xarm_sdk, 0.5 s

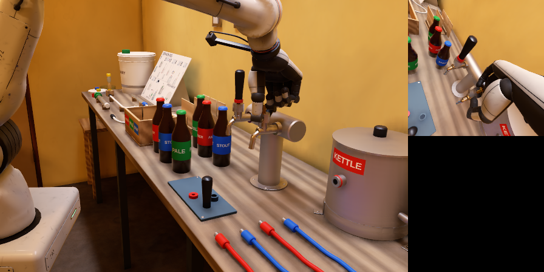R 664 179 216, 1 -1 -100, 55 83 0, 21, tips 24 37 155, 24 96 156, 9 61 106, -14 57 94, -30 55 84. Base. Camera 449 -704 467, 7 95 -31, 100 -6 1
arm.set_servo_cartesian([664.0, 178.7, 215.9, -179.9, 0.7, 146.6])
arm.set_gripper_position(129)
arm.move_thumb(23.9, 37.0, 154.6)
arm.move_index(23.8, 96.4, 156.5)
arm.move_middle(9.2, 61.3, 105.5)
arm.move_ring(-14.1, 56.9, 93.6)
arm.move_little(-30.1, 55.3, 84.2)
base.move(0.0, 0.0, 0.0)

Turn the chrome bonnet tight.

arm.set_servo_cartesian([663.3, 181.8, 215.3, -180.1, 0.3, 191.6])
arm.set_gripper_position(82)
arm.move_thumb(24.4, 41.5, 154.6)
arm.move_index(24.3, 91.4, 156.5)
arm.move_middle(9.2, 61.4, 105.3)
arm.move_ring(-14.2, 57.4, 93.7)
arm.move_little(-29.6, 55.3, 84.1)
base.move(-0.1, 0.0, 0.0)
